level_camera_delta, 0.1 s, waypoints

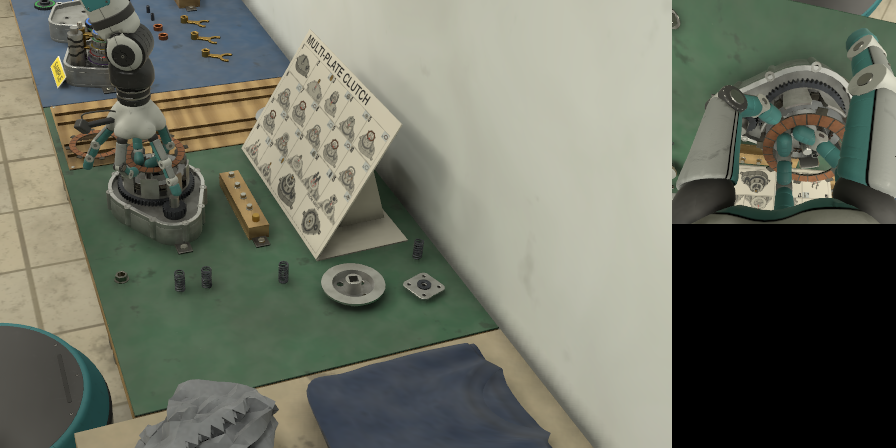R -315 950 1477, 0 100 0, 39 0 92, 21, tips 0 -19 133, 93 -30 143, 10 15 133, -11 15 133, -98 -32 141. Base. Camera 1859, 3 58 81, 100 -6 0

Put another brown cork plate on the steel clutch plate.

R501516500499500500486t500505497i500500500m501495498r498497500l500500500 B500500500
